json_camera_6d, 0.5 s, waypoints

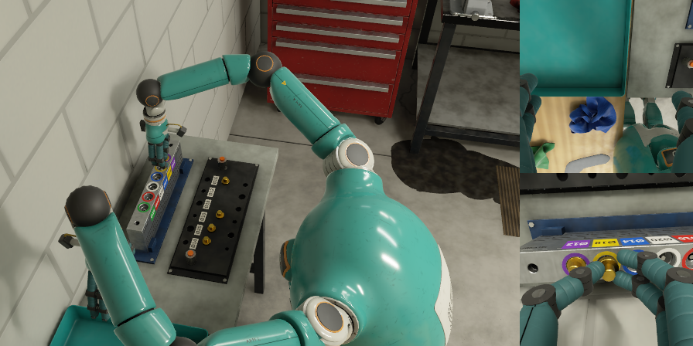R -277 -43 1610, 2 69 72, -19 71 -68, 9, tips 0 -10 145, 12 18 147, -12 13 146. L -287 213 1116, 0 67 74, 24 -72 65, 126, tips 0 75 145, 12 -74 147, -12 -74 147. Base. Camera 1305, -1 -67 -74
{"right": {"position": [-0.277, -0.043, 1.610], "rotation": [0.982, 0.125, -0.142, -0.188, 0.710, -0.679], "gripper": 0.009, "thumb": [0.000, -0.010, 0.145], "index": [0.012, 0.018, 0.147], "middle": [-0.012, 0.013, 0.146]}, "left": {"position": [-0.287, 0.213, 1.116], "rotation": [-0.970, -0.179, 0.167, 0.245, -0.722, 0.647], "gripper": 0.126, "thumb": [0.000, 0.075, 0.145], "index": [0.012, -0.074, 0.147], "middle": [-0.012, -0.074, 0.147]}, "base": [0.000, 0.000, 0.000]}

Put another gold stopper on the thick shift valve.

{"right": {"position": [-0.282, -0.039, 1.616], "rotation": [0.982, 0.136, -0.132, -0.190, 0.707, -0.681], "gripper": 0.000, "thumb": [0.000, -0.005, 0.143], "index": [0.012, 0.018, 0.147], "middle": [-0.012, 0.006, 0.143]}, "left": {"position": [-0.286, 0.213, 1.116], "rotation": [-0.970, -0.179, 0.167, 0.244, -0.723, 0.647], "gripper": 0.126, "thumb": [0.000, 0.075, 0.145], "index": [0.012, -0.074, 0.147], "middle": [-0.012, -0.074, 0.147]}, "base": [0.000, 0.000, 0.000]}
